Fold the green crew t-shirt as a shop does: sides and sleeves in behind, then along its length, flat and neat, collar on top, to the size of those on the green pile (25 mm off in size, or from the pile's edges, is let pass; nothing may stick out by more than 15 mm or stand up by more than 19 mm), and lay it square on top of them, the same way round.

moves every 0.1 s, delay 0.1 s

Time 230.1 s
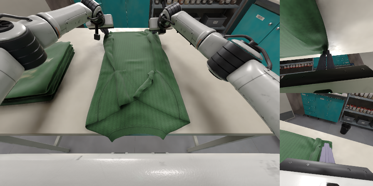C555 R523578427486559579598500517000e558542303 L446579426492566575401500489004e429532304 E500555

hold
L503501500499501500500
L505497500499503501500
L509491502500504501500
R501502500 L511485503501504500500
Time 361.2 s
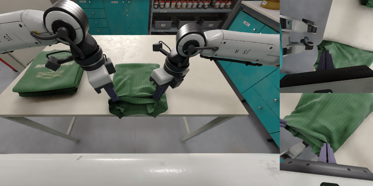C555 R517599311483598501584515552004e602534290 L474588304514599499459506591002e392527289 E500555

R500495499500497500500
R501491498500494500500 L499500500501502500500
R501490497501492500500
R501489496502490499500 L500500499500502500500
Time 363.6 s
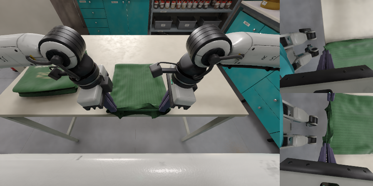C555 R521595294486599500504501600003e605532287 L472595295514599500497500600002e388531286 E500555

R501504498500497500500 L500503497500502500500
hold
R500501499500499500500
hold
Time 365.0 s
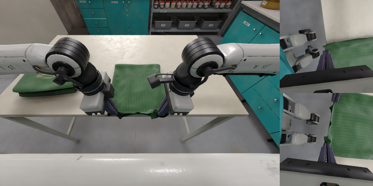C555 R520599292487599500499500600003e604534288 L473599293514599500499500600002e389533287 E500555

R500502498500500500517 L500502498500500500517
R500501498 L500501498
R500501498 L500501498
R500501497 L500501497
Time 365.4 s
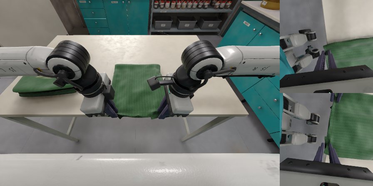C555 R520600292487599500499500600020e604534288 L473600292514599500499500600018e389534287 E500555

R500500496 L500500496
R500500494 L500500495
R500500493 L500500493
R500499493 L500500492
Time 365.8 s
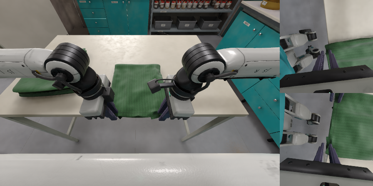C555 R520600289487599500499500600020e605535288 L473600290514599500499500600019e388534287 E500555

R500499493500500500503 L499499493500500500503
R500499495 L499499495
R500499497500500500505 L500498497500500500506
R500496498 L500496498
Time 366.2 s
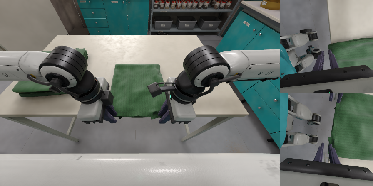C555 R520600287487599500499500600025e605534288 L472600288514599500499500600019e388534287 E500555

R500492498500500500504 L500493498500500500509
R500490499 L500490499
R499488500 L500488500500500500503
R500488501 L501487501
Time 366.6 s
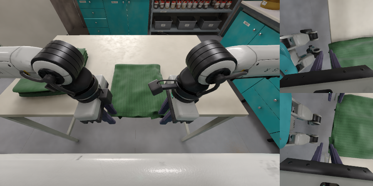C555 R520595286487599500499499600029e604532288 L472595287514599500499500600031e388531286 E500555

R500488504500500500506 L501488504500500500503
R500487511501500500500 L500488511
R500487518502500500503e501489499 L500486518501500500503
R500487524502500500500e500490499 L500487524502500500500e502490501
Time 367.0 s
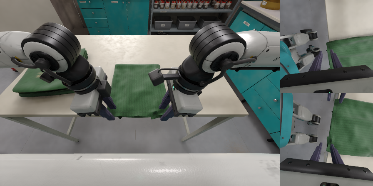C555 R520590291487599502499498600038e604528288 L473589292514599501499499600037e389529287 E500555

R500488527502500500500 L500488527503500500503
R500490528503500500500 L501491529503500500500
R500493528503500500504 L501493528503500500500
R500496528503500500500 L500495527503500500500
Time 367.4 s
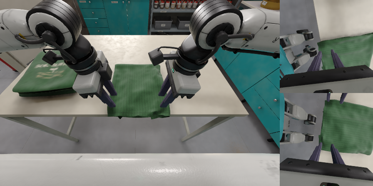C555 R521585303487599505499495600042e603527288 L473585304514599505499495600040e390526288 E500555

R501498527503500500500 L500497527503500500503
R501498527503500500500 L500499527503500500500
R501498528503500500503 L500499528503500500500
R500499529503500500500 L500499529503500500500
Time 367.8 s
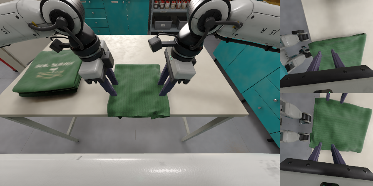C555 R521584315487599509499491600045e602527289 L473584316514599509499492600043e392526289 E500555

R501500529503500500500 L500499529503500500500
R501499527503500500500 L499499527503500500500
R501499524503500500500 L499499524503500500503
R500500519 L500500519
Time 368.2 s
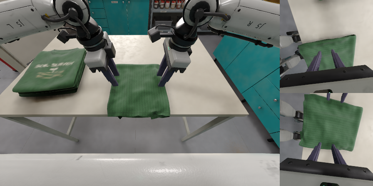C555 R522584327487598513498487599045e599527291 L473584328514598512499488599043e395527291 E500555

R500500513 L500500513
R500499507501500500500 L500500507501500500500
hold
R500500500
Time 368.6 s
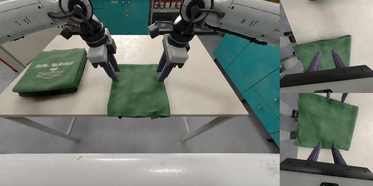C555 R522584331487598514498486599045e598527292 L473584332514598513499487599046e396527292 E500555

hold
hold
hold
R500500504 L500499503500499500500
R500500508500500501500 L500499507500499499500
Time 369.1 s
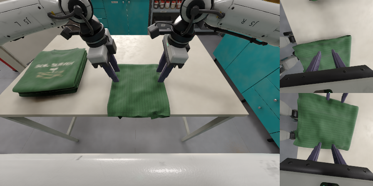C555 R522584332487598514498486599045e598528292 L473584333514598513499487599046e396527292 E500555

R500500512 L500500512
R499500516 L500501517499500500497
R499501521499500500500 L500501521498500500500
R499502524498500500500 L499502523
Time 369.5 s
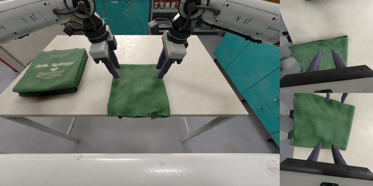C555 R522584339486598513498487599045e596528293 L473584340514598511498489599046e399528294 E500555

R499503524498500500500 L499502524499500500500
R499503523499500500497 L499503525499500500500
R499503523499500500500 L500503524499500500500
R499503522499500500500 L500504522499499500500
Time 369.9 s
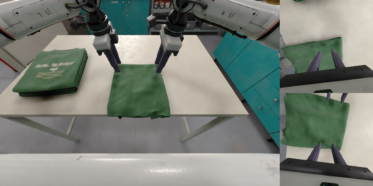C555 R521585349486599510498490599045e589529297 L473585350515599509498491600043e406528297 E500555

R499504521499501500500 L499504520499499500500
R499504520499501500500 L499504520499500500497
R498505520498500500500 L499505520498500500500
R498506521498500500500 L500506519498500500500
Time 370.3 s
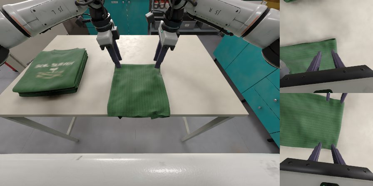C555 R521587359486599506499494600042e581530300 L473587359515599506498495600040e413529300 E500555

R498508521498500500500 L500508519498500500500
R498509519498500500500 L499509519497500501500
R498511517498500500500 L499510516498500501500
R498511514498500500497 L499511513499500500500
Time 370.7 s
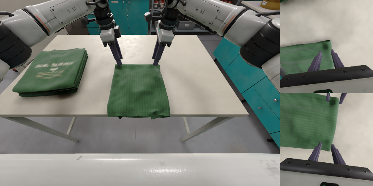C555 R520591367486599502498498600042e569531302 L473591367514599501498499600040e423531303 E500555

R498510509 L499511509499500500500
R499510505500500499500 L500510505
R501510503 L500509502
R500510501 L499510501
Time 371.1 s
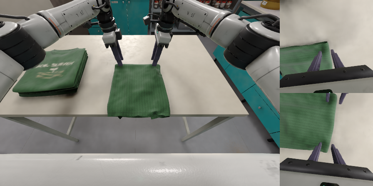C555 R520596370486599500498500600039e563533303 L472596370514599500498501600040e428533304 E500555

R500510501 L500511501
R500510501 L501510501
R500508500 L500508500
R500507500 L500507500
